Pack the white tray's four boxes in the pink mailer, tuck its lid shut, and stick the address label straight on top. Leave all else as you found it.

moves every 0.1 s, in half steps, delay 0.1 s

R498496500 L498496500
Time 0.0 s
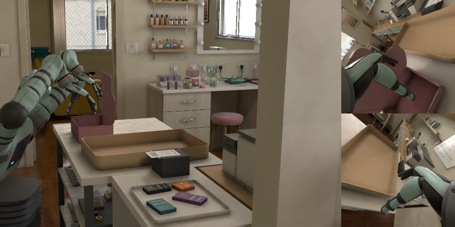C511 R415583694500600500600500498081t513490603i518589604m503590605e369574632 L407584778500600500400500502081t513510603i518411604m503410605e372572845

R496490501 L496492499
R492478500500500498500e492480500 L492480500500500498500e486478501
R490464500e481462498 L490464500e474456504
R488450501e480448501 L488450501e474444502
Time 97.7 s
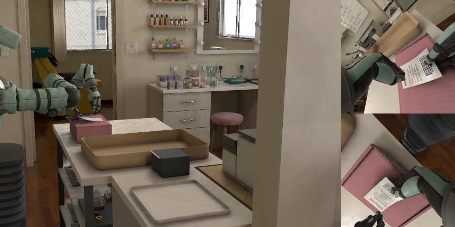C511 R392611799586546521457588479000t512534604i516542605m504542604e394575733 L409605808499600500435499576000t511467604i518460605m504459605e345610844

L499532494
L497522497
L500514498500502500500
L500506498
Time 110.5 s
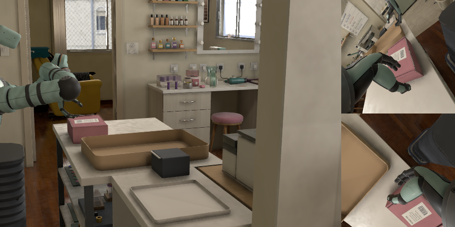C511 R400593752586547521457588479036t513515604i518563605m503564605e404559687 L370594834499600500438499578051t513492605i518429606m504430606e309599874

hold
hold
hold
hold
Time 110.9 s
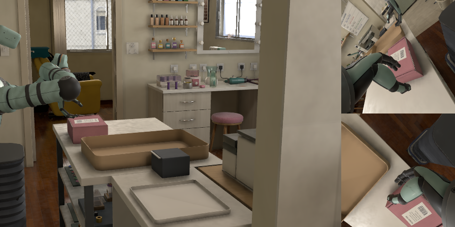C511 R400593752586547521457588479036t513515604i518563605m503564605e404559687 L370594834499600500438499578051t513492605i518429606m504430606e309599874

done
